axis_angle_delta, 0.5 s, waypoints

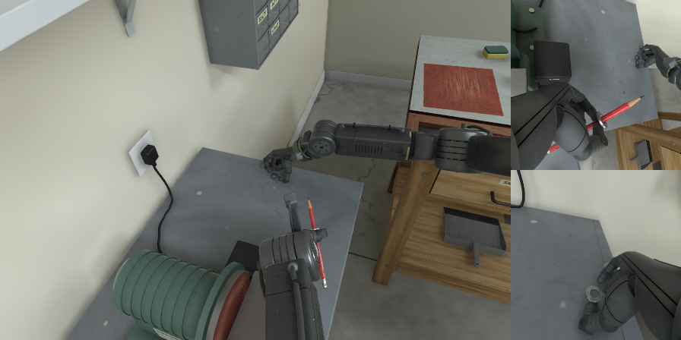R 566 -490 -2, 26 33 -91, 79 -61 1, 20, tips 14 17 90, 14 62 91, 6 37 62, -8 34 55, -18 33 50. L 432 -213 161, -59 -67 -45, -69 13 72, 0, tips 14 -30 90, 16 -45 92, 5 -38 54, -9 -35 49, -18 -35 44. Camera 431 153 719, 19 -66 -72, -98 -20 -8

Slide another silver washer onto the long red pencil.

right position: 0.0 0.0 -0.3; gripper: 1.1; thumb: 0.0 0.5 0.0; index: 0.1 -0.8 0.0; middle: 0.0 0.0 0.0; ring: 0.0 0.0 0.0; little: 0.0 0.0 0.0
left position: 0.0 0.0 0.0; rotation: 0.72 0.69 0.03 0.2; gripper: 0.1; thumb: 0.0 -0.4 -0.2; index: 0.1 0.4 -0.2; middle: 0.0 0.0 0.0; ring: 0.0 0.0 0.0; little: 0.1 0.0 0.0
